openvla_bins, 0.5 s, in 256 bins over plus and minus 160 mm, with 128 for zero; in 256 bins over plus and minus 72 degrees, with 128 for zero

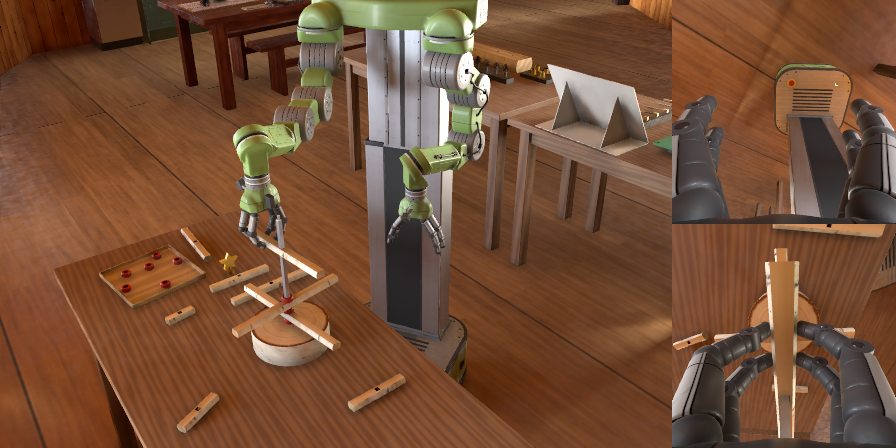R -176 36 1720, 6 87 49, 75 -36 55, 19, tips 18 -17 145, 18 18 145, -18 18 145, -18 -18 145. L 234 53 2033, 6 87 49, -89 -18 43, 126, tips 18 74 147, 18 -74 147, -18 -74 147, -18 74 147. Base. Camera 1131, -6 -87 -48

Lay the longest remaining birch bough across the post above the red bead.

133 196 165 128 128 128 9 128 128 128 128 128 128 128 128 128 128 128 128 128 128 128 128 128 128 255 128 128 128 128 128 128 128 128 128 128 128 128 128 128 128
